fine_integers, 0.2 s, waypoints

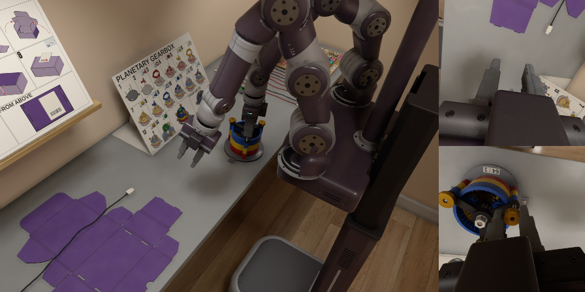R 297 32 137, -1 -2 -100, -33 95 -1, 22. L 337 316 204, 28 14 -95, 94 14 30, 34. Base. Camera -110 933 948, 37 -64 -67, -83 -55 7
29750,3197,13665,5179,-30867,249,2239,33712,31605,20354,19289,22791,4395,3368,0,0,0

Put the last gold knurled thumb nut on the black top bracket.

29713,3295,13089,5452,-30834,75,1573,33756,31598,20345,19295,22791,4397,3368,-6,-23,-1
